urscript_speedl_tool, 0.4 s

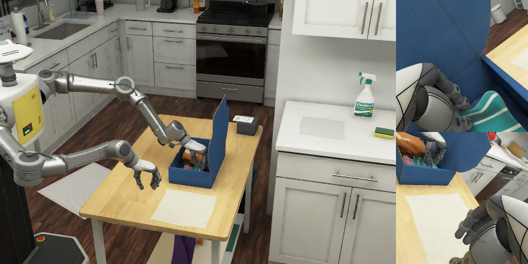R -217 1073 1627, 0 100 0, 92 0 39, 29, tips 15 28 134, 25 74 135, 6 73 135, -11 74 131. L 16 1184 1956, 17 99 -5, -95 17 27, 1, tips 17 -39 135, 25 -57 136, 7 -56 136, -11 -52 132. Base. Camera 1245, 0 45 89, 100 0 0

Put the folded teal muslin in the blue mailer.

speedl(in_tool([0.000, 0.000, 0.000, 0.00, 0.00, 0.00]), a=5) # right
rq_move(184) # right
set_thumb([0.000, 0.000, 0.000]) # right
set_index([0.000, 0.000, 0.000]) # right
set_middle([0.000, 0.000, 0.000]) # right
set_ring([0.000, 0.000, 0.000]) # right
speedl(in_tool([-0.001, 0.001, 0.012, 0.02, 0.00, 0.00]), a=5) # left
rq_move(255) # left
set_thumb([0.000, 0.000, 0.000]) # left
set_index([0.000, 0.000, 0.000]) # left
set_middle([0.000, 0.000, 0.000]) # left
set_ring([0.000, 0.000, 0.000]) # left
set_base([0.000, 0.000, 0.000])
